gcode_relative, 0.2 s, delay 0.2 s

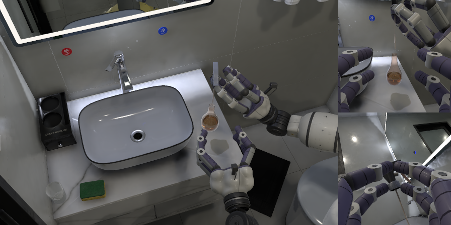R 906 -133 1020, 41 63 65, 91 -24 -34, 0, tips 29 -15 230, 29 10 229, -29 26 234, -29 -27 234. L 747 -69 882, 97 -23 0, -23 -97 0, 100, tips 29 63 235, 29 -63 234, -29 -63 235, -29 63 235. Camera 144 326 2032, 55 -18 -81, -34 -94 -3

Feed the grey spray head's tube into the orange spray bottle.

T1 G91 G1 X0.0 Y0.0 Z0.0 A0.0 B0.0 C0.0 S0.2
T2 G91 G1 X0.0 Y0.0 Z0.0 A0.0 B0.0 C0.0 S100.1
